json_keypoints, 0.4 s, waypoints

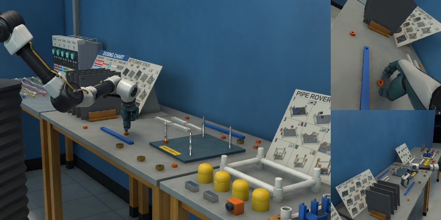R 496 -409 36, 0 0 -100, 92 39 0, 36, tips 14 21 125, 24 73 125, 6 72 125, -10 40 66, -21 39 59. Base. Camera -1447 -1433 615, 90 38 -22, 39 -92 0
{"arm": {"points": [496.3, -409.0, 156.2, 470.3, -420.0, 36.3, 522.0, -397.8, 36.2], "thumb": [14.5, 21.3, 124.6], "index": [24.1, 72.7, 125.3], "middle": [6.1, 72.4, 125.0], "ring": [-9.8, 40.0, 66.0], "little": [-21.0, 39.5, 59.3]}, "base": [0.0, 0.0, 0.000]}

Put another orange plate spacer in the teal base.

{"arm": {"points": [496.5, -408.7, 134.0, 470.5, -419.9, 14.0, 522.4, -397.7, 14.0], "thumb": [14.6, 21.1, 124.6], "index": [24.0, 72.7, 125.3], "middle": [6.1, 72.5, 125.0], "ring": [-9.9, 39.9, 65.9], "little": [-20.7, 39.5, 59.3]}, "base": [-0.1, -0.1, 0.000]}
